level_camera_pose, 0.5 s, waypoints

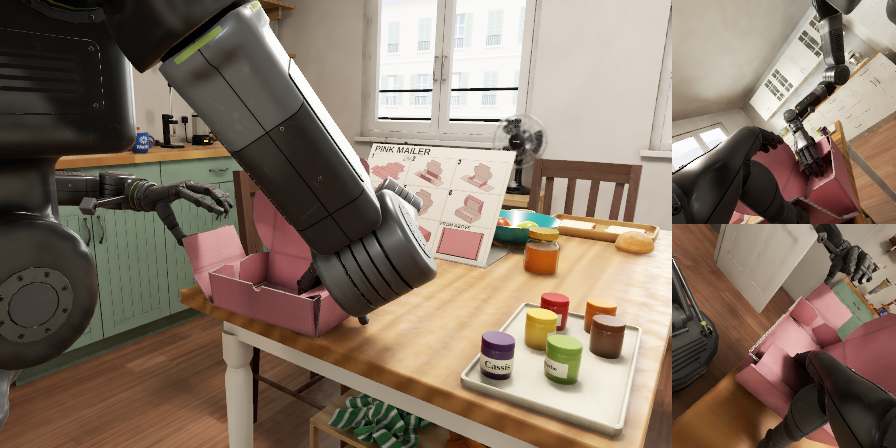R -3 335 789, 3 100 6, -89 0 46, 96, tips 15 -12 123, 21 108 123, 4 108 125, -13 107 122, -28 104 102. L -245 215 885, 71 68 -20, -61 73 31, 96, tips 15 9 123, 21 -106 124, 4 -106 126, -13 -107 121, -28 -104 102. Base. Camera 353, 0 22 97, 100 -1 0
R499584447503600506411500546096t500500500i500500500m500500500r500500500l500500500 L439554471571568480439573531096t500500500i500500500m500500500r500500500l500500500 B500500500

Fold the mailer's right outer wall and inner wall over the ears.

R499584447504600506411501546096i501496501m500500501l500501500 Lt500499500l500499500
